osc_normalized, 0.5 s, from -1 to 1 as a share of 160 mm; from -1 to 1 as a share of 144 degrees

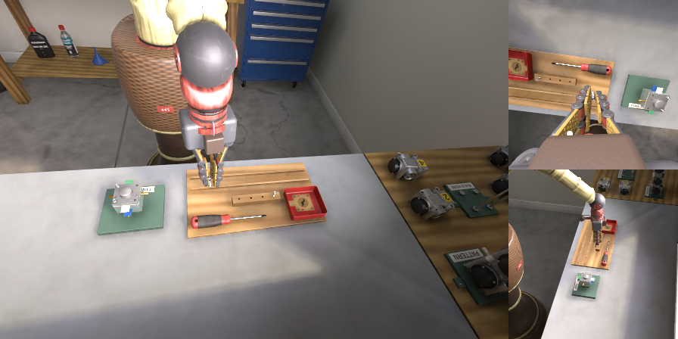R 624 166 161, -1 1 -100, 25 -97 -1, 9. Camera 952 172 601, -61 17 -77, 12 98 13

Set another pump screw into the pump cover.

[0.066, -0.796, 0.016, 0.002, -0.003, 0.003, 0.87]
